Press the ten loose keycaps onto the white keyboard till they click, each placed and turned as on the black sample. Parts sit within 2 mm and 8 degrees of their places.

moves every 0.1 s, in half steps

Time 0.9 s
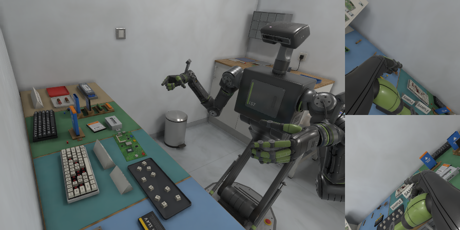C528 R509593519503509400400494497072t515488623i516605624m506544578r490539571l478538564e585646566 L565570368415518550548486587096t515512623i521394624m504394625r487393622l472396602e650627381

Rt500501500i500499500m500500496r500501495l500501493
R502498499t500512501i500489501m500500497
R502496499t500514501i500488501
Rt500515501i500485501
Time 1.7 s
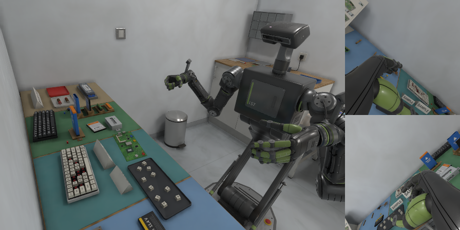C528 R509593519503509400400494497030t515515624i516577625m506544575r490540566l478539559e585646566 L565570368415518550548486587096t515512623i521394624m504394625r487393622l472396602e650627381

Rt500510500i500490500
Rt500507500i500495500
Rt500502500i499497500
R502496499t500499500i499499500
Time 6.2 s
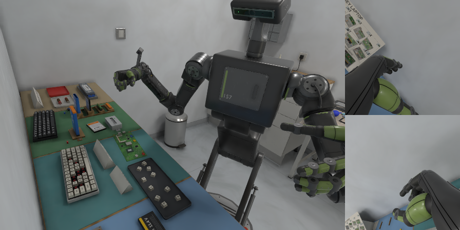C528 R459571449533509406406494467017t515524624i515569625m506544574r490540566l479539560e517624518 L558548323404518522520486597096t515512623i521394624m504394625r487393622l472396602e635605361

hold
hold
R503496498497498500500
R505490491493496498500
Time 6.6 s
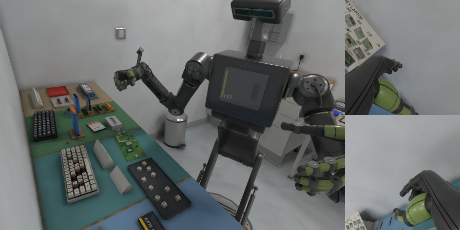C528 R459571449533509406406494466017t515524624i515569625m506544574r490540566l479539560e517624518 L558548323404518522520486597096t515512623i521394624m504394625r487393622l472396602e635605361

R510480484488494497500e496498501
R515470478482490494500e494496505
R520460471474484490500e489498499
R523450468468480485500e488500494
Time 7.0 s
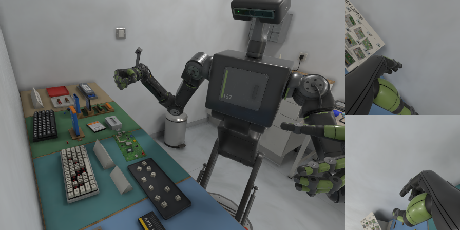C528 R462564444541494409409493460017t515524624i515569625m506544574r490540566l479539560e515624517 L558548323404518522520486597096t515512623i521394624m504394625r487393622l472396602e635606361

R525444467463478479500e487498493
R525440467459476474500e487498493
R522438470455472467500e484500492
R517438473452470456500e483498491
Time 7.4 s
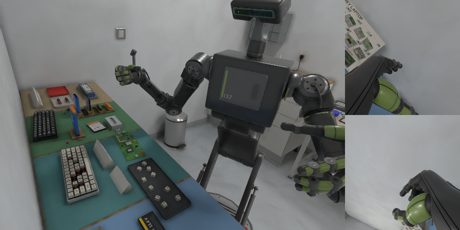C528 R468550438552459425417496445017t515524624i515569625m506544574r490540566l479539560e512623516 L558548323404518522520486597096t515512623i521394624m504394625r487393622l472396602e635605361

R506444475455468447500e483498491
R493454475457468437500e480496491
R479470471461466429500e480496491
R469492461468466421500e478496492
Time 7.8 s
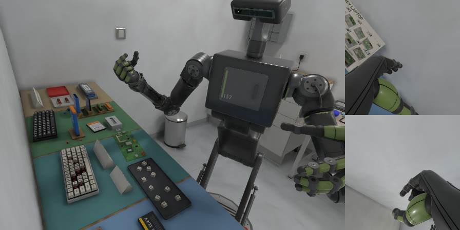C528 R465539432536417458435510425017t515524624i515569625m506544574r490540566l479539560e507623514 L558548323404518522520486597096t515512623i521394624m504394625r487393622l472396602e635605361

R459516448476466412500e478494492
R459546436486466406500e479494493
R465578421498468402500
R480610408510470400500
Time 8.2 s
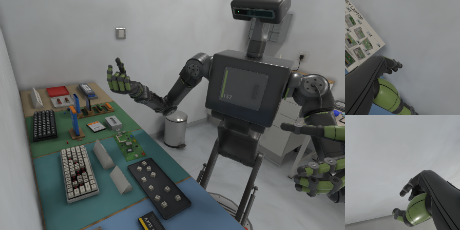C528 R454549418479406471472534410017t515524624i515569625m506544574r490540566l479539560e503622511 L558548323404518522520486597096t515512623i521394624m504394625r487393622l472396602e635605361

R502638403521470399500e475490497
R528660406531470398500e475490494
R538644419530470402500
R537626434521474399500
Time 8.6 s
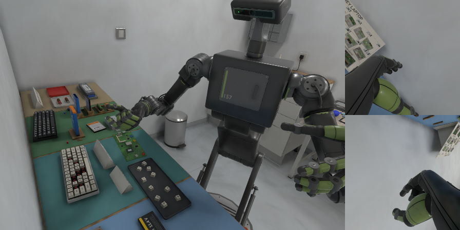C528 R456582397431450448526550418017t515524624i515569625m506544574r490540566l479539560e498620509 L558548323404518522520486597096t515512623i521394624m504394625r487393622l472396602e635605361

R534616450520482397500e457484475
R543612461523486400500e459482474
R556604474526490405500e462482474
R564592487531494414500e466484476
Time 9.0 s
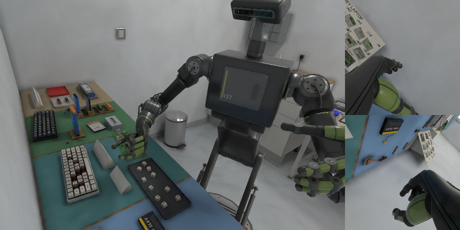C528 R466611387424518438565527429017t515524624i515569625m506544574r490540566l479539560e490618503 L558548323404518522520486597096t515512623i521394624m504394625r487393622l472396602e635605361

R567580500533496423500e470484478
R567568510533498433500e474486480
R562554517532498441500e477488480
R556542519531500449500e481488482
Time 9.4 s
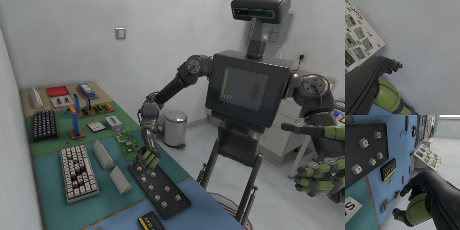C528 R481628389448568448574506434017t515524624i515569625m506544574r490540566l479539560e485615499 L558548323404518522520486597096t515512623i521394624m504394625r487393622l472396602e635606361

R549532523529500459500e483488485
R540522522525500467500e486490488
R533516519521502475500e488494489
R524510514516502482500e493496491
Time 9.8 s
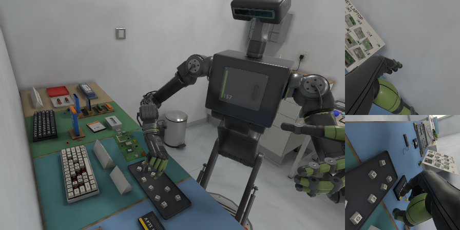C528 R491635394468588464574500433017t515524624i515569625m506544574r490540566l479539560e482613496 L558548323404518522520486597096t515512623i521394624m504394625r487393622l472396602e635606361

R513506510508500488500
R507500505503500495500
hold
hold
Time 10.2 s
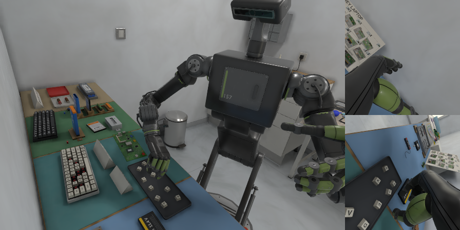C528 R493636395473591468574498433017t515524624i515569625m506544574r490540566l479539560e481612496 L558548323404518522520486597096t515512623i521394624m504394625r487393622l472396602e635605361

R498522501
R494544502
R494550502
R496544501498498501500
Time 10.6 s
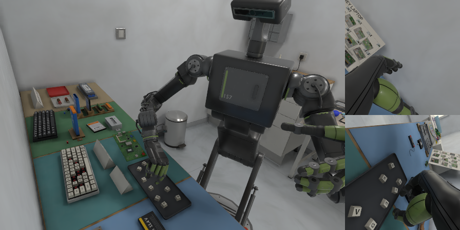C528 R492644395473591468574499433017t515524624i515569625m506544574r490540566l479539560e483614497 L558548323404518522520486597096t515512623i521394624m504394625r487393622l472396602e635605361

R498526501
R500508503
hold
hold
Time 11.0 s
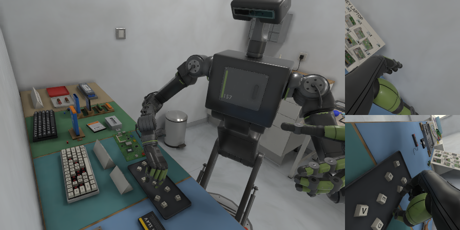C528 R491648395472590467575499433017t515524624i515569625m506544574r490540566l479539560e484614498 L558548323404518522520486597096t515512623i521394624m504394625r487393622l472396602e635605361

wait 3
R500496503
hold
R501498502
hold
R502498503
R508496517500492500500
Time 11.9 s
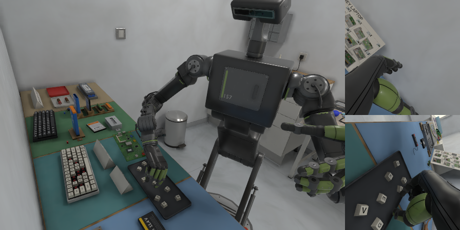C528 R491647395472590467575499434017t515524624i515569625m506544574r490540566l479539560e484614498 L558548323404518522520486597096t515512623i521394624m504394625r487393622l472396602e635605361

R512496528502484499500
R513502533502480499500
R514510530502482499500
R509508518
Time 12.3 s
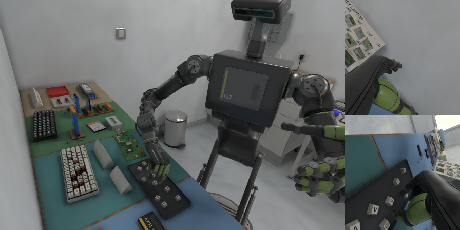C528 R494648401478591465583499444017t515524624i515569625m506544574r490540566l479539560e482610503 L558548323404518522520486597096t515512623i521394624m504394625r487393622l472396602e635605361

hold
hold
R501500502500498500500
R500504503
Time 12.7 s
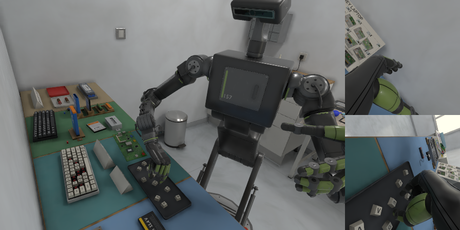C528 R495649402478591465584499445017t515524624i515569625m506544574r490540566l479539560e482610504 L558548323404518522520486597096t515512623i521394624m504394625r487393622l472396602e635605361

R500506503
R501508502
R501508502
R501508502
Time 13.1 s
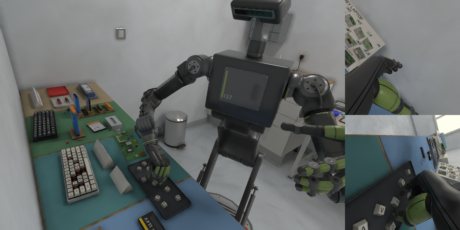C528 R494651402478591465584499445017t515524624i515569625m506544574r490540566l479539560e482611504 L558548323404518522520486597096t515512623i521394624m504394625r487393622l472396602e635605361

R501506502
R501506502
R501508502
R501508502
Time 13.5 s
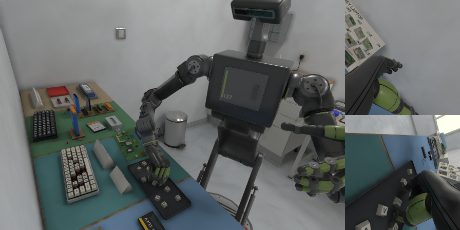C528 R494653402478591464584499445017t514524624i515569625m506544574r490540566l479539560e482611504 L558548323404518522520486597096t515512623i521394624m504394625r487393622l472396602e635605361

R501498502
hold
Rt502500500
Rt501500500
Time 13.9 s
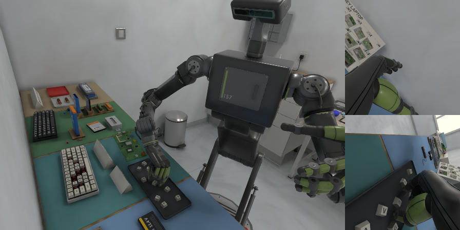C528 R494652402478591465584499445017t515524624i515569625m506544574r490540566l479539560e482611504 L558548323404518522520486597096t515512623i521394624m504394625r487393622l472396602e635605361

hold
hold
R500500503499500498500t501505500i500495500
R500502503
Ri500494500
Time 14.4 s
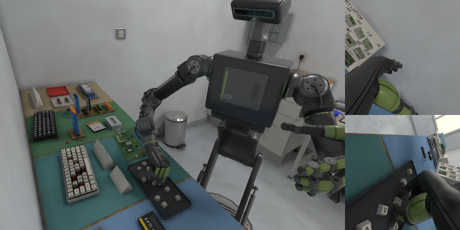C528 R494653402479591464584498445013t514527624i515565626m506544574r490540566l479539560e482611504 L558548323404518522520486597096t515512623i521394624m504394625r487393622l472396602e635605361

Rt501505500i500494500
R503502500502500499500t501505500i500494500
Rt501505500i500494500
Rt502506500i501494500
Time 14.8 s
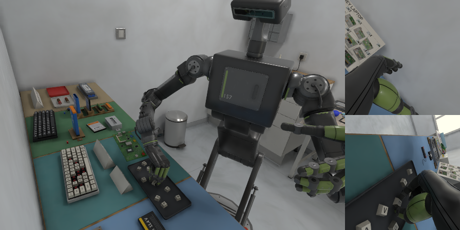C528 R494653402479591465584498445006t514531625i516559626m506544574r490540566l479539560e482611504 L558548323404518522520486597096t515512623i521394624m504394625r487393622l472396602e635605361

Rt502506500i501493500
Rt502502499i501496499
R500500503t501507498i501493497m500500499r500500499l500500499
R500488503t502508497i502491496m500500497r500500497l501500497
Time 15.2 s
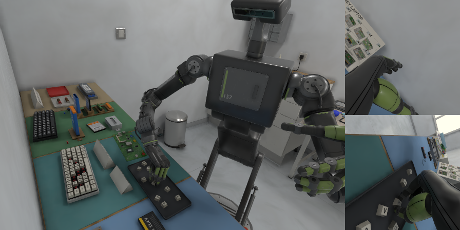C528 R495652402479591465584498445004t514531625i516556626m506544574r490540565l478539559e482611504 L558548323404518522520486597096t515512623i521394624m504394625r487393622l472396602e635605361

R497474502t502510497
R476466499500504500500t502507498i501495498m500500497r500500497l501500497
R451466496500510500500t501505499i500496499m500500497r500500497
R425466493500514500500m500500497r500501498l500501498
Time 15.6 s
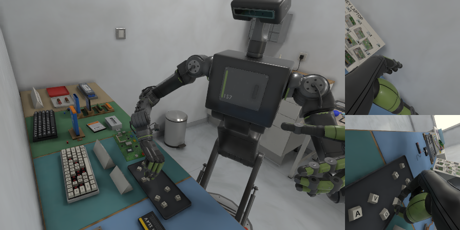C528 R487645401478591466581498441004t515532624i516557626m506544570r490540561l479539556e479608504 L558548323404518522520486597096t515512623i521394624m504394625r487393622l472396602e635605361

R406468491500516500500
R392472489500520500500i501494498r500501499
R384478490500522500500
R382484490500522503500
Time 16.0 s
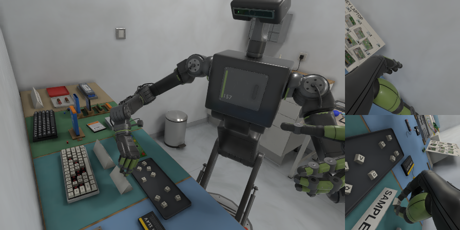C528 R462640399473591470571498430004t514531625i516556626m506544568r490541560l479540555e474603501 L558548323404518522520486597096t515512623i521394624m504394625r487393622l472396602e635605361

R383486488500520503500
R383488488500520500500
R385490487500522500500
R389498489501522502500
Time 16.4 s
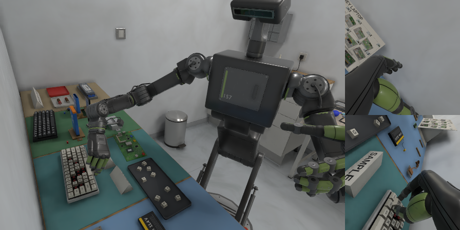C528 R436638397469591474559497419004t514531625i516556626m506544568r490541560l479540555e471601493 L558548323404518522520486597096t515512623i521394624m504394625r487393622l472396602e635605361

R400506490500518503500t501507498
R420512492500514503500i501494498m500500499
R441512493500512503500t501508498i501493498m500500498r500501499l500500499
R469508497i501492497r500501498
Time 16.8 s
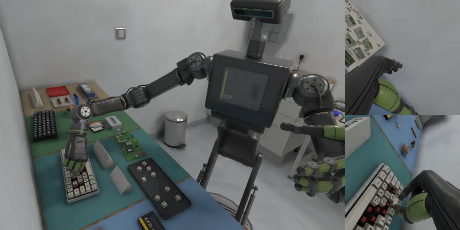C528 R419641395466591478550497414003t514532624i516557626m506544567r490541560l479540554e469600483 L558548323404518522520486597096t515512623i521394624m504394625r487393622l472396602e635605361

Ri501493498m500500498l500501498
Rt500506499i501494498
R502496503t500505499i501496499m501500500l501500500
Rm500500501r500500501
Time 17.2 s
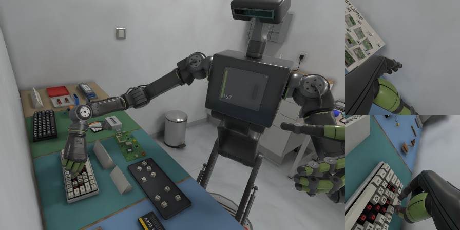C528 R419641395465591478550498414004t514532625i516557626m507544566r490542559l479541553e469600482 L558548323404518522520486597096t515512623i521394624m504394625r487393622l472396602e635605361

Rm500500502l500499502
R504504502500504500500
R505514503500512500500
R505518503500514500500
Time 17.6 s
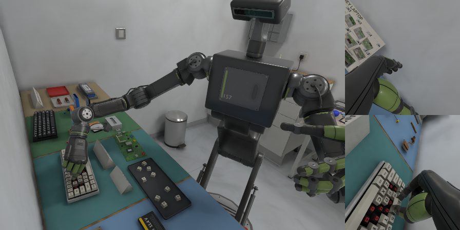C528 R419644396464591480545498411004t514532625i516557626m506544568r490542560l478540555e469600483 L558548323404518522520486597096t515512623i521394624m504394625r487393622l472396602e635605361

R504514502
R503508500
hold
hold
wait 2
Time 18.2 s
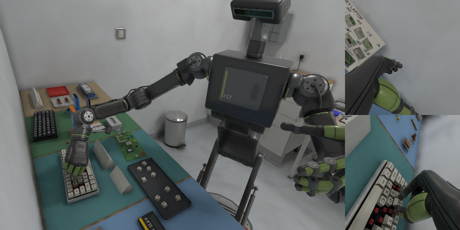C528 R420646396464591480544498410004t514532625i516557626m506544568r490542560l478540555e470602484 L558548323404518522520486597096t515512623i521394624m504394625r487393622l472396602e635605361

Rt501504499i500496499r500500501
R503500500t500501500i500499500r500500501
Rt500499500i500501500r500500499
R501498502t500497500i500503500r500500499
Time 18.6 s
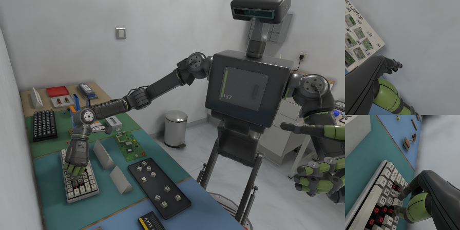C528 R420646396464591480544498410006t514530625i516557626m506544568r490542560l478540555e470602484 L558548323404518522520486597096t515512623i521394624m504394625r487393622l472396602e635605361

R501494502t500495500i500506500
R502490503501500502500t501490499i499515499m500500502r500500502l500500502
R497488510507496505500t501494500i499512499r500498503
R492492519513494507500t501498500i499507500m500500502r500498504
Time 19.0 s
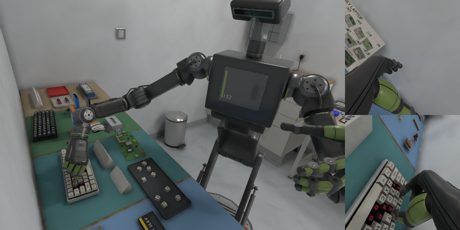C528 R419644397462591483546502411020t514522624i515570625m507544570r490540562l478540556e469601484 L558548323404518522520486597096t515512623i521394624m504394625r487393622l472396602e635606361

R490492523517494509500t501502500i500501500m500500502l500500502
R492492522516494508500i500499500m500500502r500500502
R496494514509496505500m500500502r500500502
Rm500500502l501499502
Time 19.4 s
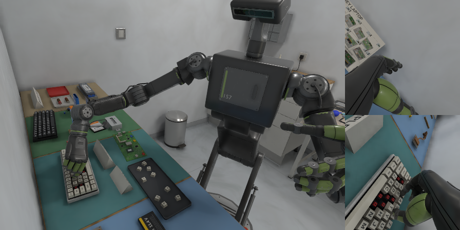C528 R417644401458590490548513413018t515524624i515570625m507544572r490540565l478540558e468598484 L558548323404518522520486597096t515512623i521394624m504394625r487393622l472396602e635605361

Rm500500502
hold
Rm500500502
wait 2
R504498499
hold
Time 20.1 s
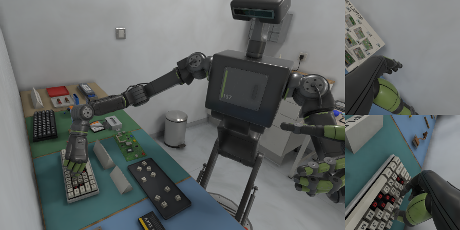C528 R417644401459590490548513413018t515524624i515570625m507544575r490540566l479539560e468598484 L558548323404518522520486597096t515512623i521394624m504394625r487393622l472396602e635605361

hold
hold
R501504502
R502514503
R504528502
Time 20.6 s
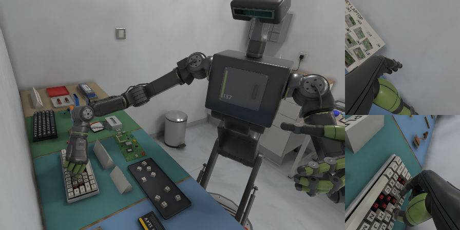C528 R417645401458590489548512413017t515524624i515569625m507544575r490540566l479539560e468598484 L558548323404518522520486597096t515512623i521394624m504394625r487393622l472396602e635605361

R505538503
R502540506
hold
Ri500502502
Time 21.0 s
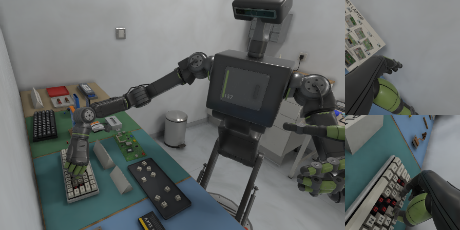C528 R418646399458590487548510413016t515524624i515567624m507544575r490540566l479539560e469600483 L559548323404517522520486597096t515512623i521394624m504394625r487393622l472396602e635605361

Ri500503502
R500530513i500504502
R496506514i501505502
R494480512i501505502
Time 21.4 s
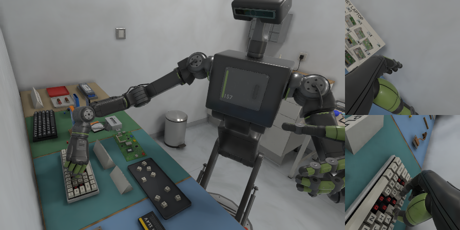C528 R418645401459590488548511413017t515524624i515570626m507544575r490540566l479539560e468599484 L558548323404517522520486597096t515512623i521394624m504394625r487393622l472396602e635606361

R496478508
R500484503i500501500
Ri500498499
Ri499498499
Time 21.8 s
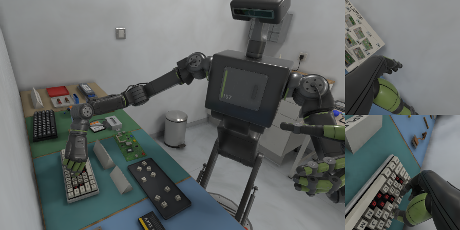C528 R417643401459590490548512413018t515524624i516570626m507544575r490540566l479539560e468598484 L558548323404518522520486597096t515512623i521394624m504394625r487393622l472396602e635605361

hold
hold
R500502500500490500500i500499500
R499504498500480500500
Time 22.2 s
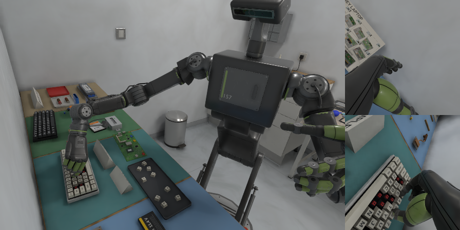C528 R417643401459591488553513416017t515524624i515570626m507544575r490540566l479539560e467598484 L558548323404518522520486597096t515512623i521394624m504394625r487393622l472396602e635605361

R497502500500476500500
R497500500498478501500
R498504501498486501500
R501506502500496500500
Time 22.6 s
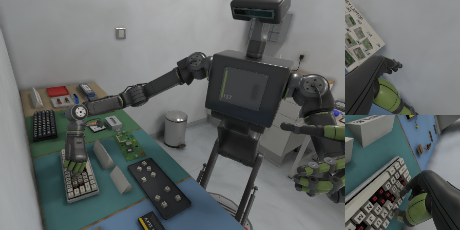C528 R416644400461590482563512423017t515524624i515569626m507544575r490540566l479539560e467597480 L558548323404518522520486597096t515512623i521394624m504394625r487393622l472396602e635605361

R504504502500510500500
R507500502500520500500
R507500502500524500500
R507500502500524500500i500501500
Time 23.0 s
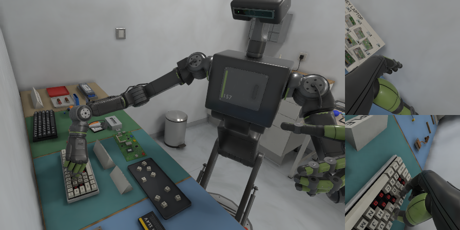C528 R417645401459590488552512415017t515524624i515568626m507544575r490540566l479539560e468598483 L558548323404518522520486597096t515512623i521394624m504394625r487393622l472396602e635605361

R507500502500524500500
R507500502500524500500
R507500502500526500500
R506498501500524500500i500501500
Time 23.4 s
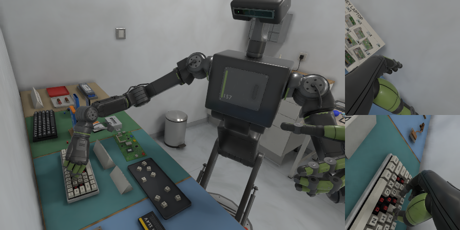C528 R418645401457590495535512407017t515524624i515569625m507544575r490540566l479539560e469599486 L558548323404518522520486597096t515512623i521394624m504394625r487393622l472396602e635605361

R504494502503514500500
R501490502503502500500
R498488501500490500500
R498492501498480501500
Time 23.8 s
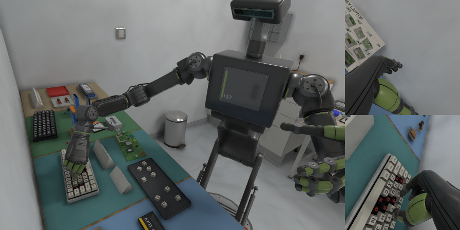C528 R418644401458590495537512408018t515524624i515570625m507544575r490540566l479539560e468599486 L558548323404518522520486597096t515512623i521394624m504394625r487393622l472396602e635605361

R498494501498476501500
R497496500500478500500
R497498500500486500500
hold
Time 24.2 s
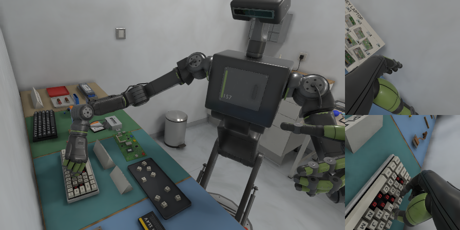C528 R417643401458590490548512413018t515524624i515570625m507544575r490540566l479539560e468598484 L558548323404518522520486597096t515512623i521394624m504394625r487393622l472396602e635605361

R503496500
hold
hold
hold
R502498503
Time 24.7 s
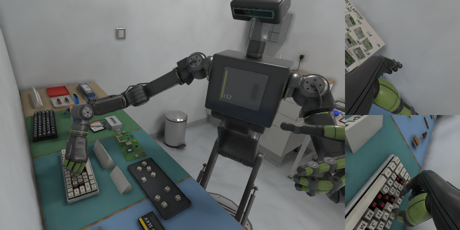C528 R417643401458590490548512413018t515524624i515570625m507544575r490540566l479539560e468598484 L558548323404518522520486597096t515512623i521394624m504394625r487393622l472396602e635605361

R501498504
hold
hold
hold
R502506499
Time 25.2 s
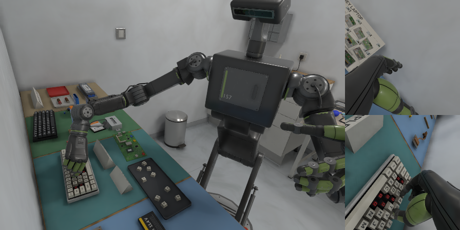C528 R417643401458590490548512413018t515524624i515570625m507544575r490540566l479539560e468598485 L558548323404518522520486597096t515512623i521394624m504394625r487393622l472396602e635605361

R502514499
R503516500
R504518505
R504518505
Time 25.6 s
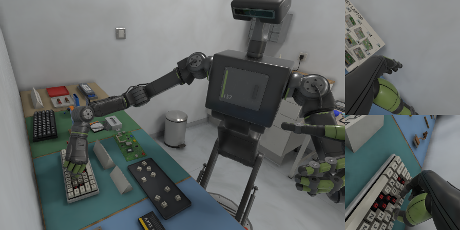C528 R417645400458590488548511413017t515524624i515568625m507544575r490540566l479539560e468599484 L558548323404517522520486597096t515512623i521394624m504394625r487393622l472396602e635605361

hold
hold
hold
R502528506i501504501
